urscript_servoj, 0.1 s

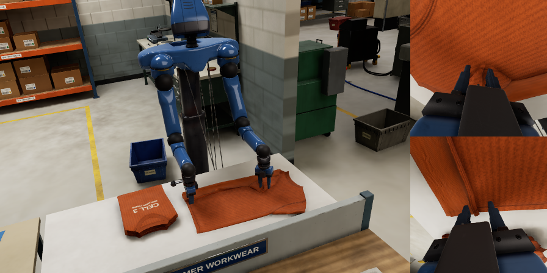R joints 4 19 73 -1 -102 -90, 510 -247 834, -18 0 -98, 98 -6 -18, 43. L joints -4 28 63 -1 -88 -39, 616 178 859, 6 1 -100, -69 -72 -5, 38. Torso joints 747. Base. Camera 2067 -625 2022, -85 27 -45, 34 94 -8
servoj([0.0679, 0.3330, 1.2710, -0.0105, -1.7882, -1.5748]) # right
rq_move(139) # right
servoj([-0.0750, 0.4965, 1.1060, -0.0127, -1.5410, -0.6879]) # left
rq_move(152) # left
set_torso([0.747])
set_base([0.000, 0.000, 0.0000])

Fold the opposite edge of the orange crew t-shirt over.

servoj([0.0689, 0.3637, 1.2458, -0.0087, -1.7695, -1.5755]) # right
servoj([-0.0720, 0.4858, 1.1737, -0.0171, -1.5673, -0.7441]) # left
set_base([0.000, 0.000, -0.0003])
